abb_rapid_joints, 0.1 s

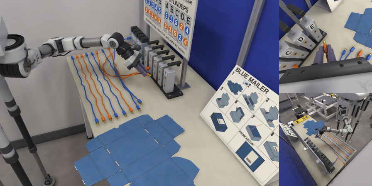R joints -66 74 80 111 106 61 -5, 821 -4 140, 55 -43 -71, -61 -79 -1, 14. Torso joints 649. Base. Camera 447 -968 847, 26 73 -63, 94 -33 0
MoveAbsJ [-65.5,73.8,80.0,110.9,105.9,60.5,-4.9], vmax, fine, tool0;
g_MoveTo 14.4;
Set_torso [649.3];
Set_base [0.0,0.0,0.0];

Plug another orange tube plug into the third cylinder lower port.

MoveAbsJ [-67.1,74.5,80.3,111.7,112.5,61.5,-14.6], vmax, fine, tool0;
g_MoveTo 0.4;
